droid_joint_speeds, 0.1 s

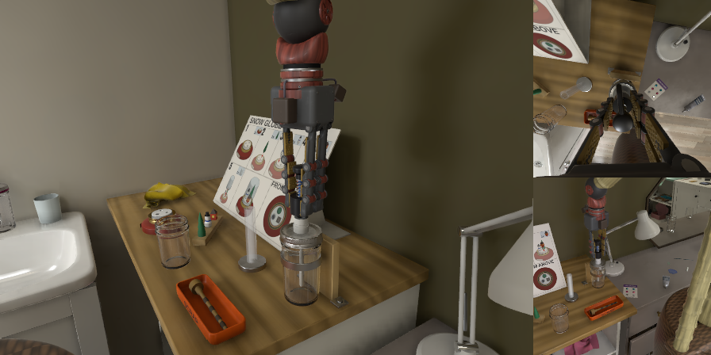R joints -26 7 26 100 0 47 -169, 494 234 190, -1 0 -100, 27 -96 0, 33. Torso joints 264. Camera 213 -225 382, 42 87 -28, 90 -44 -3

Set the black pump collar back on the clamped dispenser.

[0.00, 0.04, 0.05, 0.01, 0.00, -0.09, 0.00, 1.00, 0.000]
